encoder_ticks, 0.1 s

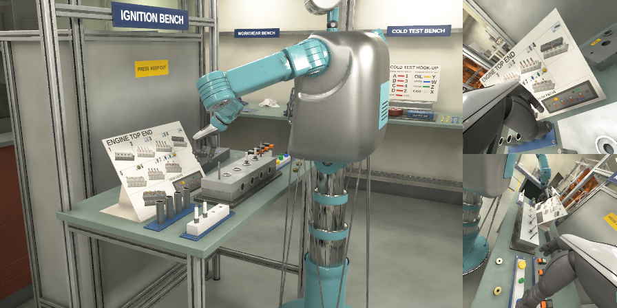R joints 52 110 -75 122 127 -42 -69, 268 -400 263, -1 0 -100, 51 86 0, 96, tips 15 -12 123, 24 105 124, 6 106 125. L joints 70 50 -100 122 25 -82 105, 419 223 163, 0 -1 -100, -94 -34 0, 12, tips 15 -28 124, 15 -66 125, 6 -43 74. Torso joints 451. Base. Camera -393 1513 572, 46 -85 -25, -88 -48 0
2640,3294,1190,3439,3498,1566,1259,96,15,-12,123,24,105,124,6,106,125,2839,2620,906,3436,2333,1115,3239,12,15,-28,124,15,-66,125,6,-43,74,451,0,0,2048

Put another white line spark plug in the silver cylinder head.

2640,3295,1190,3439,3497,1566,1260,96,15,-12,123,24,105,124,6,106,125,2825,2726,895,3479,2308,1141,3257,11,15,-27,124,15,-66,125,6,-44,74,450,0,0,2048
